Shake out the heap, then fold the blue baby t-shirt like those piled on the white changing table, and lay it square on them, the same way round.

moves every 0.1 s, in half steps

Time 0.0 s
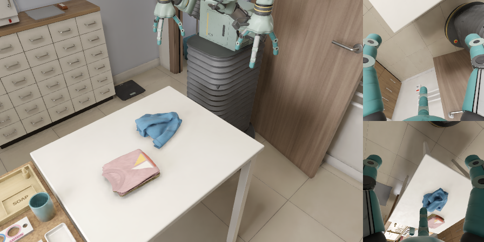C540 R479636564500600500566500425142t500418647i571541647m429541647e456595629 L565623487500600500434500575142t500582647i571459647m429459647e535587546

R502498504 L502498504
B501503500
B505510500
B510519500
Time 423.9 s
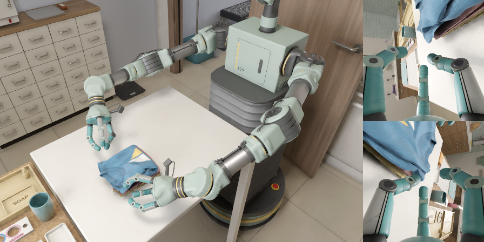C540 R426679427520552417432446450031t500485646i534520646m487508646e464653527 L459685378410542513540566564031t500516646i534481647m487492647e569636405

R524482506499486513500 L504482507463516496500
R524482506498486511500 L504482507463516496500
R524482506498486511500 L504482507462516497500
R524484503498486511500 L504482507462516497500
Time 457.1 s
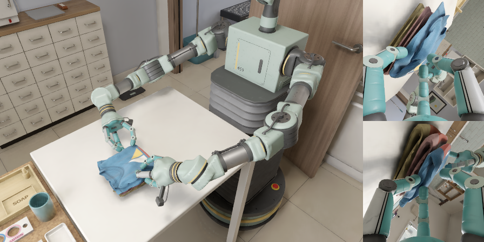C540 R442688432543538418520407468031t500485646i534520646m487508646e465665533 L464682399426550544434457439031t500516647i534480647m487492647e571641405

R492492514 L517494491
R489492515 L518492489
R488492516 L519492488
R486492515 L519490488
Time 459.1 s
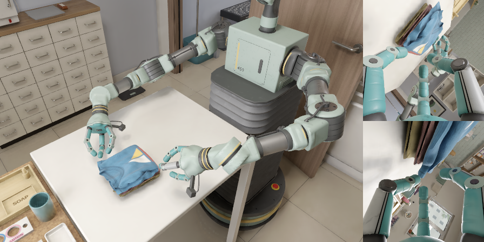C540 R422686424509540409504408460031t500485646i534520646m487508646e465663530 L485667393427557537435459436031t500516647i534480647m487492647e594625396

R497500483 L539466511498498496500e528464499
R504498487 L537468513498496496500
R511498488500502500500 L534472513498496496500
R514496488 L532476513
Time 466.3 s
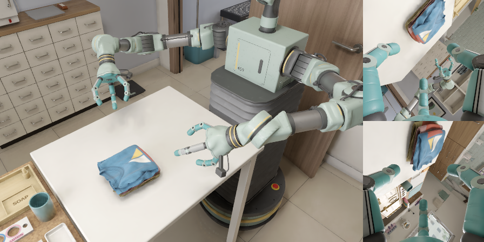C540 R433657463520560422514420442089t500447647i546526646m454526647e455647565 L503654397428561533436460434089t500553647i546474647m454473647e614611395

R521480525 L507494501
R519482523 L506494503
R518484519501498501500 L506494503
R512488514
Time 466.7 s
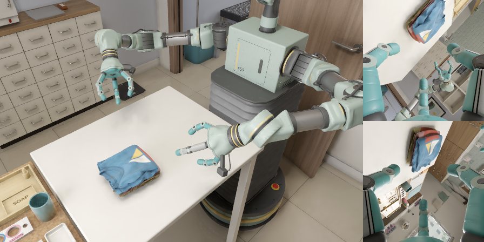C540 R436654466520561424516421441089t500447647i546526646m454526647e455646569 L503653397428561533436460434089t500553647i546474647m454473647e614611395

hold
hold
L501498501
hold
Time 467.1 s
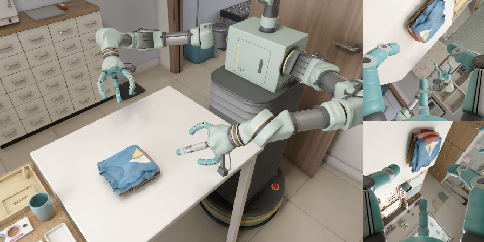C540 R437654467520562424516421441089t500447647i546526646m454526647e455646570 L504653397428562533436460434089t500553647i546474647m454473647e615611395

hold
hold
hold
hold
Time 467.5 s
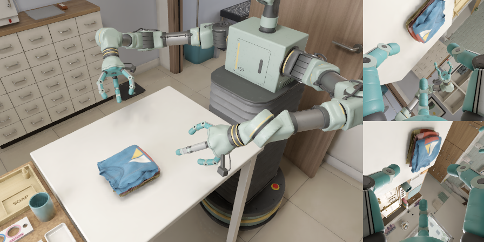C540 R437654467520562424516421441089t500447647i546526646m454526647e455646570 L504653397428562533436460434089t500553647i546474647m454473647e614611395

hold
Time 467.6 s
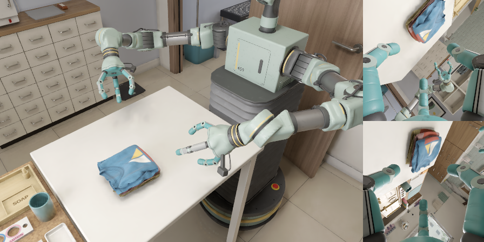C540 R437654467520562424516421441089t500447647i546526646m454526647e455646570 L504653397428562533436460434089t500553647i546474647m454473647e614611395

hold
hold
hold
hold
hold
hold
hold
R503496503
done
